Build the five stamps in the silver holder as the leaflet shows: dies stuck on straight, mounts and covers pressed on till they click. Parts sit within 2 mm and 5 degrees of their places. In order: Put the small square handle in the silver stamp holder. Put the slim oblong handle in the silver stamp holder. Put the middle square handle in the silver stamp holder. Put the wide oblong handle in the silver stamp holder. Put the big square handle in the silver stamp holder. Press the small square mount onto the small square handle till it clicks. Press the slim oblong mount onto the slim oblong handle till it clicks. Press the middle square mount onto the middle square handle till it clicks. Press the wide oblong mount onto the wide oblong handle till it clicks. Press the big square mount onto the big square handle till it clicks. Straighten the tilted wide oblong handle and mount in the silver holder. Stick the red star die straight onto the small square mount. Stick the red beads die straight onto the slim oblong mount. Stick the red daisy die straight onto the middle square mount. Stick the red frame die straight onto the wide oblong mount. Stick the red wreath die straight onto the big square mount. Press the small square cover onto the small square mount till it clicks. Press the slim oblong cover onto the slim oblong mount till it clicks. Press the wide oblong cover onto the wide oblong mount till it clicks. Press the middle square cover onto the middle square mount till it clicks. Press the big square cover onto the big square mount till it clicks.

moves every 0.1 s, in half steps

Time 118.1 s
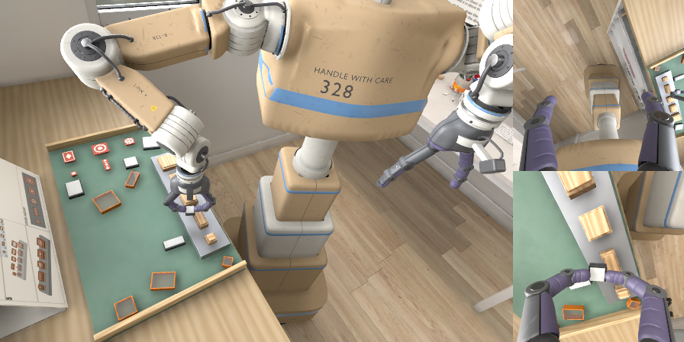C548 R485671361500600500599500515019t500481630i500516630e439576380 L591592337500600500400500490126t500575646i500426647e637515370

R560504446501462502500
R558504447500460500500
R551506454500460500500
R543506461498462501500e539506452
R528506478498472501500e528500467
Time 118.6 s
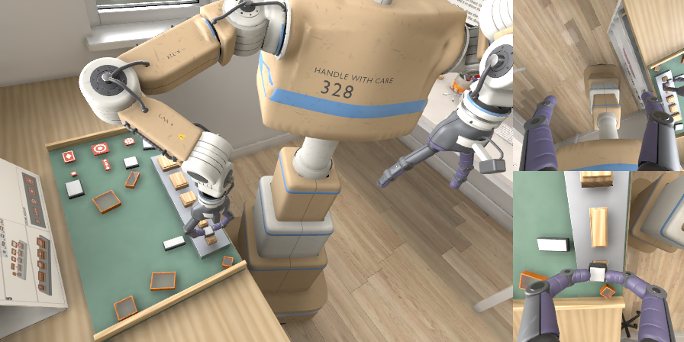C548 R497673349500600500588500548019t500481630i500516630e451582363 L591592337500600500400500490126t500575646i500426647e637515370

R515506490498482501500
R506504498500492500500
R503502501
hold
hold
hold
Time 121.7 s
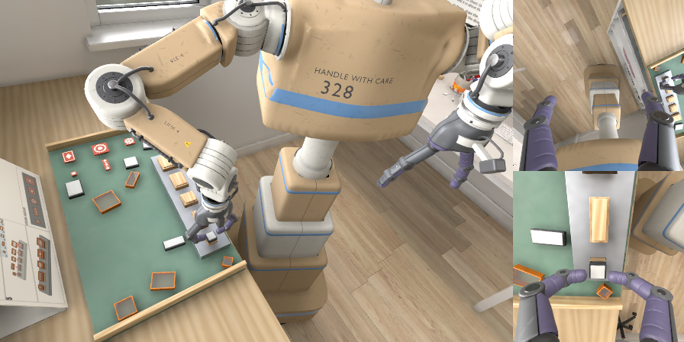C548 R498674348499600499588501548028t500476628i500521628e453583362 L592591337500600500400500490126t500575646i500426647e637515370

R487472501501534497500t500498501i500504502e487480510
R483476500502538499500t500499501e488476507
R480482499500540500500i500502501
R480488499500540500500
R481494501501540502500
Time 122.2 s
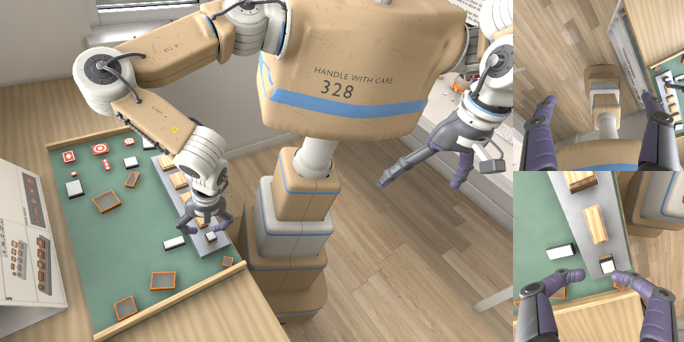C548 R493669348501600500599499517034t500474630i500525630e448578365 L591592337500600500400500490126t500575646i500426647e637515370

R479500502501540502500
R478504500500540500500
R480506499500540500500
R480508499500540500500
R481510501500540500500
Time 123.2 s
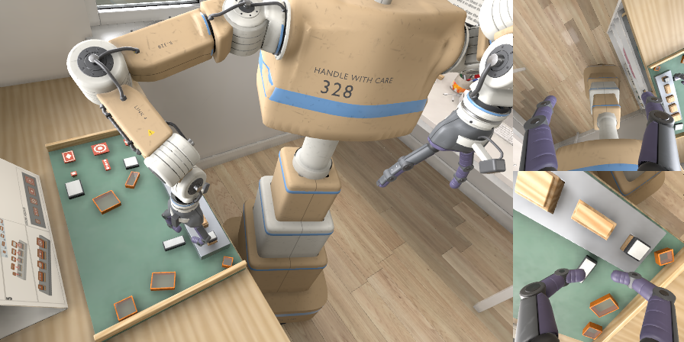C548 R482676347500600500585500447034t500474630i500525631e444579372 L591592337500600500400500490126t500575646i500426647e637515370

R478514500498538501500
R478514500498540501500
R481512501500540500500
R483510500500538500500
R486508501500536500500
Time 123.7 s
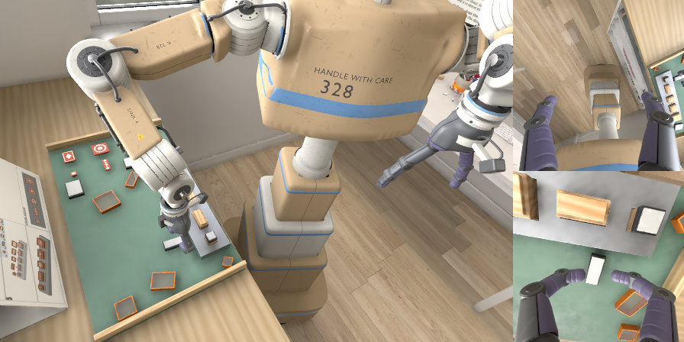C548 R476680346500600500561500421034t500474630i500525631e442580375 L591592337500600500400500490126t500575646i500426647e637515370

R489506500498534501500
R494502502498524501500
R499498503500512500500
hold
hold
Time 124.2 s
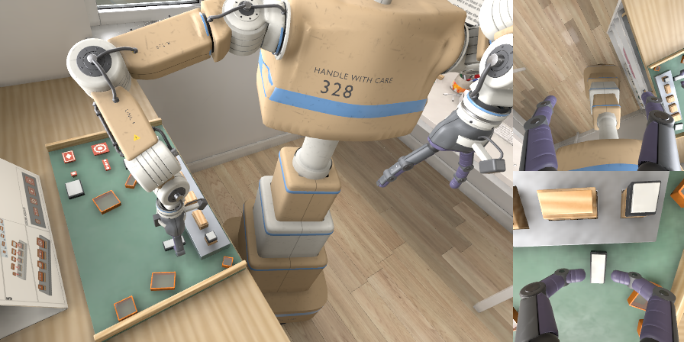C548 R475681346500600500545500411034t500474630i500525631e442580376 L591592337500600500400500490126t500575646i500426647e637515370

R501506502
R499514503
R501516502
R501516502
R503510501
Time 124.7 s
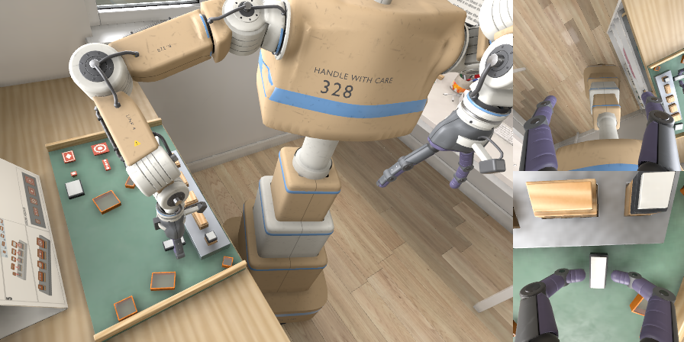C548 R474685346500600500546500411034t500474630i500525631e443582375 L591592337500600500400500490126t500575646i500426647e637515370

R503504501
hold
R501498504
Rt500501500i500499500
hold
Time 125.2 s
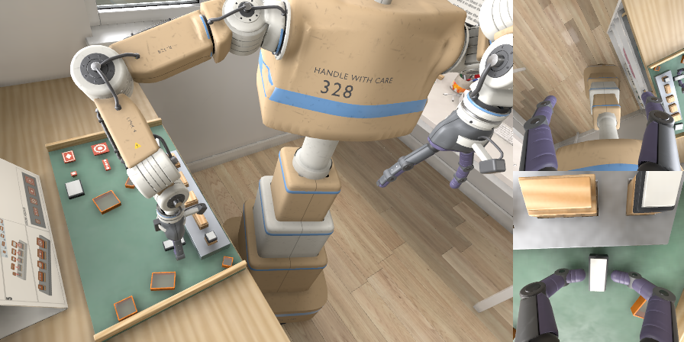C548 R474686346500600500546500411033t500475630i500525631e443583375 L591592337500600500400500490126t500575646i500426647e637515370

Rt500506500i500495500
Rt500505500i500495500
Ri500495500
Rt500502500i500495500
Rt500502500i500495500
Rt500498500i500499500
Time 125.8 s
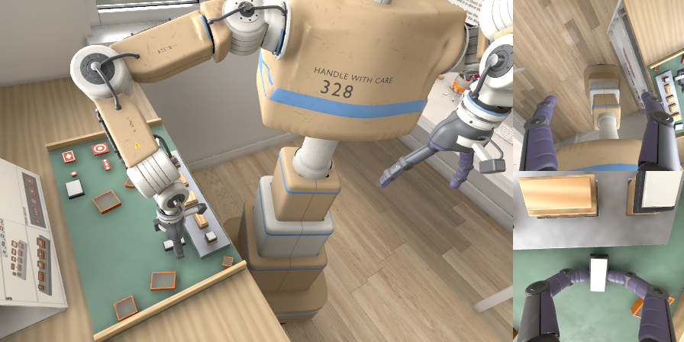C548 R474686346500600500546500411022t500480630i500519631e443583375 L591592337500600500400500490126t500575646i500426647e637515370

Rt500504497i500491495
Rt500510494i500482489
Rt500515491i500477484
R501492502t500514492i500479487
R503484501t500516492i500477486e499488496
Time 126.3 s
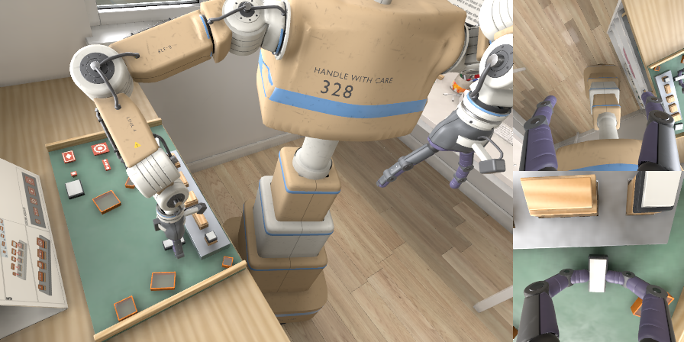C548 R474685346500600500546500411019t500481628i500517629e443583375 L591592337500600500400500490126t500575646i500426647e637515370

R503476503498496501500
R504472505498488501500
R506468509500476500500i500476485
R509466512500466500500
R512466514500462500500
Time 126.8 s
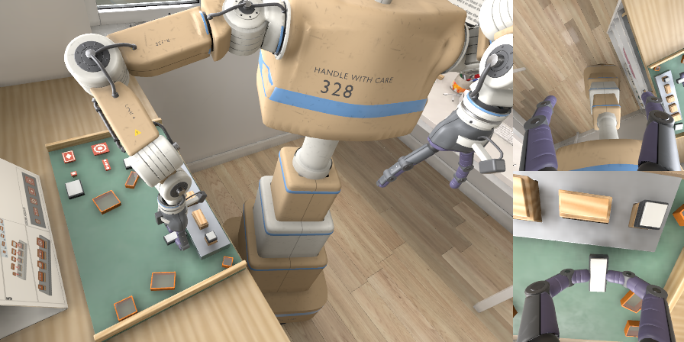C548 R476678347500600499562499421019t500481629i500517630e441579376 L591592337500600500400500490126t500575646i500426647e637515370

R515470516500460500500
R516476517501460502500
R516478517501460502500
R516482517500460500500
R516486517502460499500
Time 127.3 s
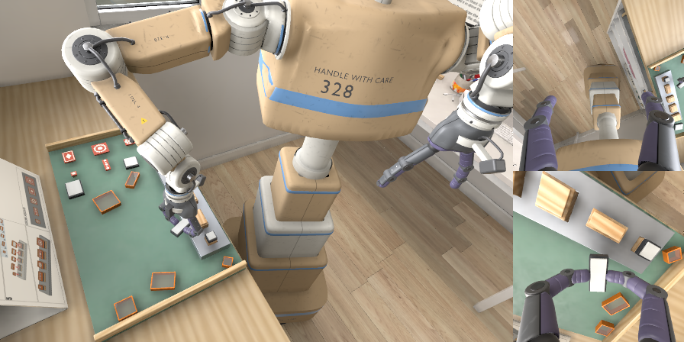C548 R479673352500600499586500449019t500481629i500517630e440577377 L592592337500600500400500490126t500575646i500426647e637515370

R516488517502460499500
R516490517500460500500
R516492517500462500500
R516494517500460500500
R516496517500460500500
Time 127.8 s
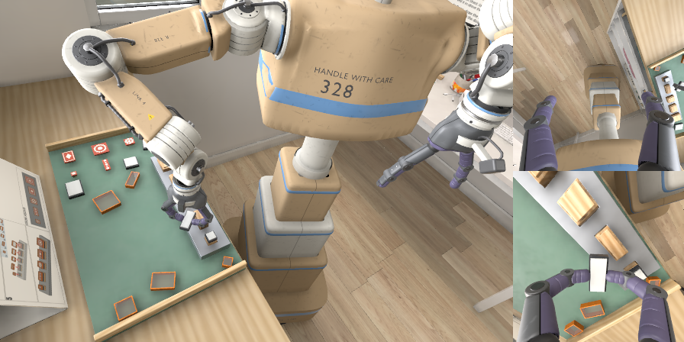C548 R483671355500600499598500482019t500481629i500517630e441577377 L591592337500600500400500490126t500575646i500426647e637515370

R516498517501460502500
R516498517501460502500
R516500517500462500500
R516500517500462500500e501500493
R516500517500460500500e504500490
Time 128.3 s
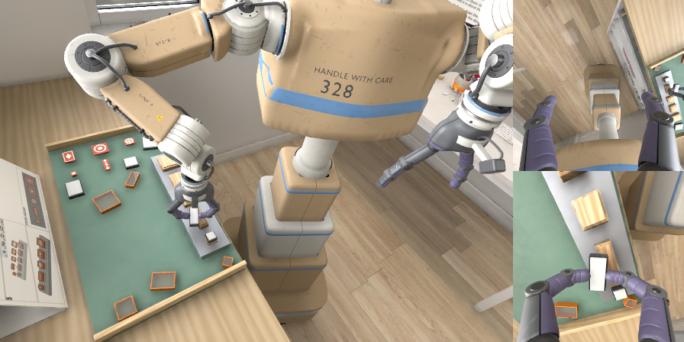C548 R486672359500600500598500518019t500481629i500517630e442578375 L591592337500600500400500490126t500575646i500426647e637515370

R516502517500460500500
R516504517500460500500
R512502514500464500500
R508502510500466500500
R505502507500476500500
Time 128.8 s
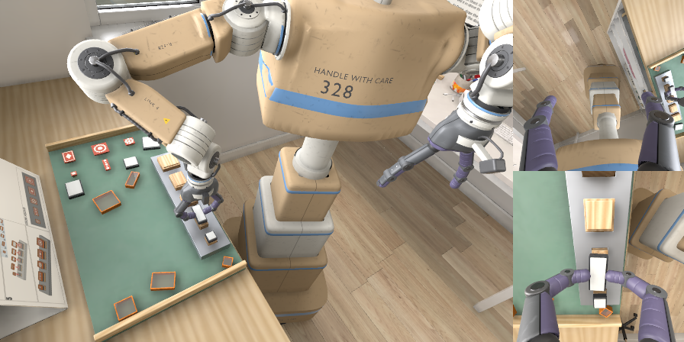C548 R489674362500600500587500550019t500481629i500517630e443580374 L591592337500600500400500490126t500575646i500426647e637515370

R504502505500488500500
hold
hold
R501498502
hold
hold
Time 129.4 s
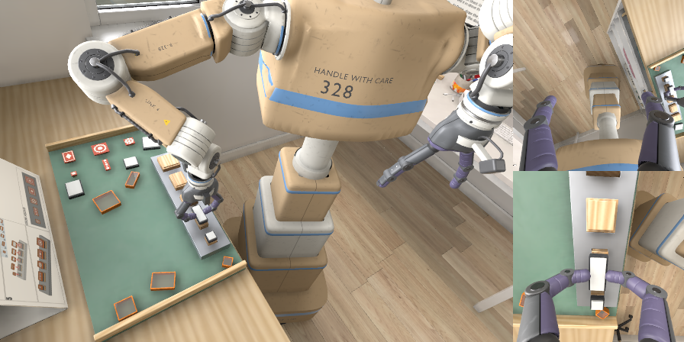C548 R489674363500600500585500552019t500481629i500517630e443580374 L591592337500600500400500490126t500575646i500426647e637515370

hold
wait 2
R505502502499500503500
R506506504
R505508502499500503500
R503508503
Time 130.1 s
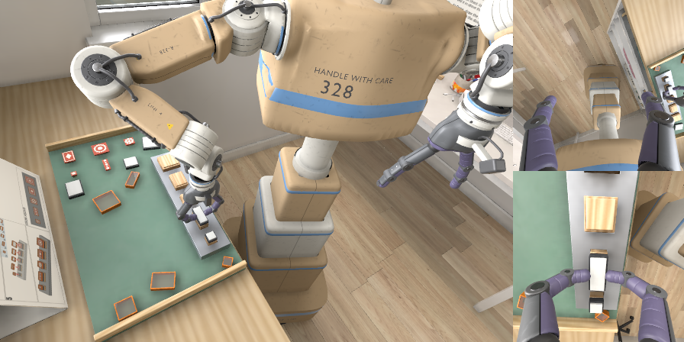C548 R490676363499600500585501552019t500481629i500517630e444581372 L592592337500600500400500490126t500575646i500426647e637515370

R503510503
R501510502
R501512502
R501516502
R501518502
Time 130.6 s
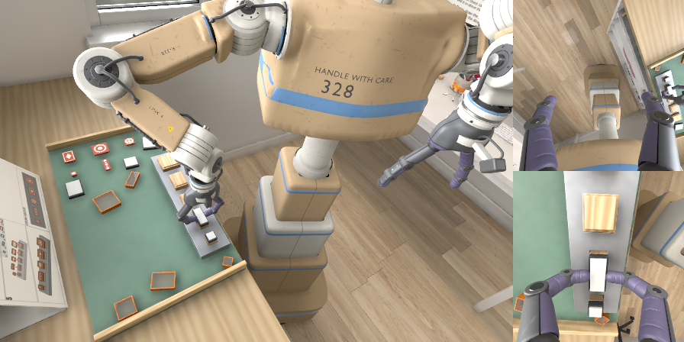C548 R490678363499600499585502552020t500481628i500517629e445582372 L592592337500600500400500490126t500575646i500426647e636515370

R501518502
hold
hold
hold
R501494504t500507497i500487495
R501482504t500501500i500499500
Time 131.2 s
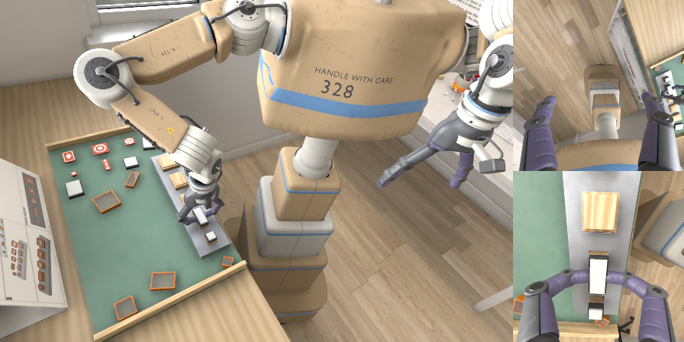C548 R490678363499600499585501552018t500481628i500516628e445583372 L592592337500600500400500490126t500575646i500426647e636515370

R501482504t500498500i500501500
Rt500496500i500503499
R501486504t500496500i500503499
R500480504501500497500
R491476510t500499500i500503501
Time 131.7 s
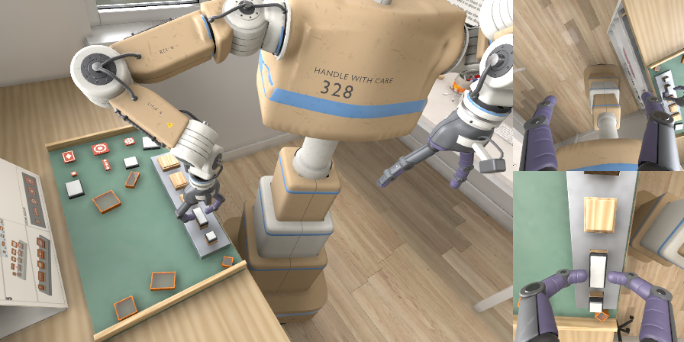C548 R490675363499600500585501552027t500477628i500520628e444581373 L592592337500600500400500490126t500575646i500426647e637515370

R478476522t500496501i500506502
R455478539t500492502i500510502
R435484558500502500500t500492502i500510502
R422492568
R417498572500502500500
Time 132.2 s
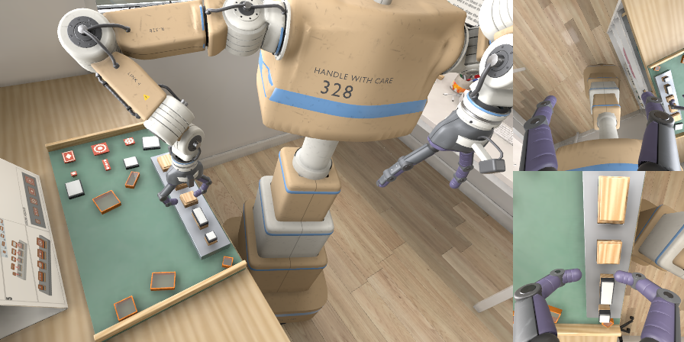C548 R476671374500600500586500551045t500468630i500530630e434572392 L591592337500600500400500490126t500575646i500426647e637515370

R415502573500502500500t500499500
R417504572498504501500
R417508572e500448592
R415512573
R415518573499502498500
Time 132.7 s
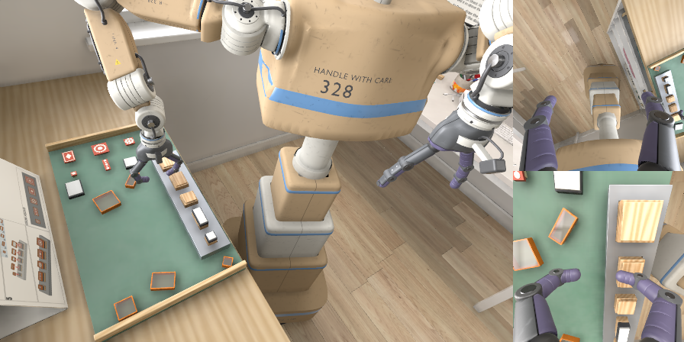C548 R454674392500600500587500549048t500467630i500532631e432558417 L592592337500600500400500490126t500575646i500426647e637515370

R417518574
R417520572500502500500
R422520568
R440518554499502503500e501506508
R454516542e500510504
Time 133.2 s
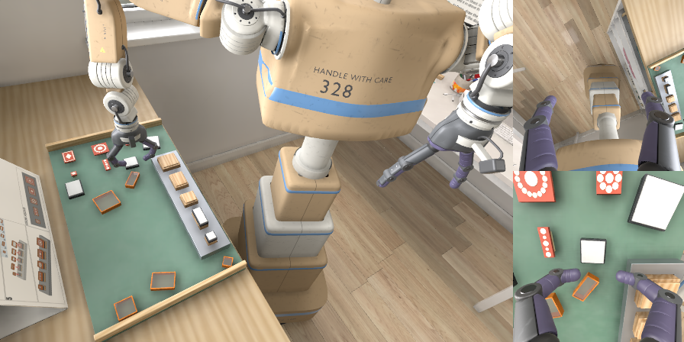C548 R433680409500600500588500548048t500467630i500532631e433554423 L591592337500600500400500490126t500575646i500426647e637515370

R475510525e499510503
R491502510
R499498503
R501498502
hold
hold
